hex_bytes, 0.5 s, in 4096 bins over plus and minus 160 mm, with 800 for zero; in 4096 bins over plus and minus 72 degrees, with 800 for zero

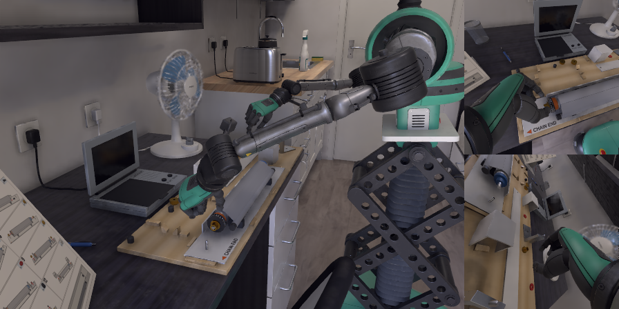R 78 406 1439, -43 89 12, -68 -24 -70, 16, tips 15 25 124, 15 68 125, 6 44 74, -10 40 66, -21 39 60. L -49 401 801, 32 81 49, 93 -17 -32, 13, tips 15 -27 124, 15 -67 125, 7 -43 74, -10 -41 66, -22 -39 60. Base. Camera 511, 0 33 94, 100 0 0

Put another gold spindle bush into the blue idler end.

819956A047C86A6644D6A800800800800800800800800800800800800800800800800800800800800800DD3800800800800800800800800800800800800800800800800800800
